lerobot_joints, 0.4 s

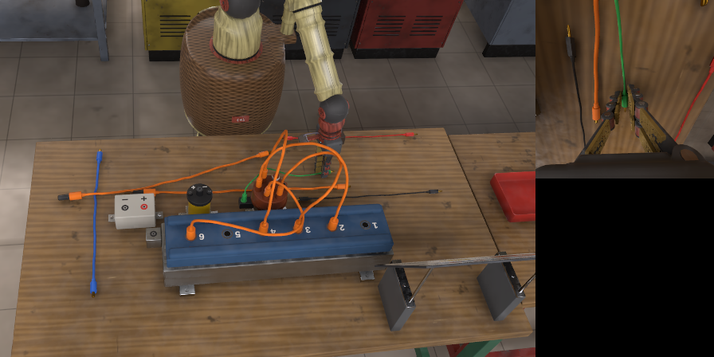R joints -21 -9 84 61 7 42 -79, 507 209 841, 0 8 -100, -100 -9 -1, 12. Torso joints 218. Base. Camera 1589 -351 2262, -59 21 -78, 20 97 11
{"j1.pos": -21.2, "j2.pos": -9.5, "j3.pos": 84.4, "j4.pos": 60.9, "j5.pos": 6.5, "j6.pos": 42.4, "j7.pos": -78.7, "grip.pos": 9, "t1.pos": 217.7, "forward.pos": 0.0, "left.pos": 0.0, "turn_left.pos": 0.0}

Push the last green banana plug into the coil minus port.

{"j1.pos": -21.2, "j2.pos": -9.9, "j3.pos": 84.3, "j4.pos": 61.2, "j5.pos": 6.5, "j6.pos": 42.6, "j7.pos": -78.7, "grip.pos": 0, "t1.pos": 217.7, "forward.pos": -0.1, "left.pos": 0.1, "turn_left.pos": 0.0}
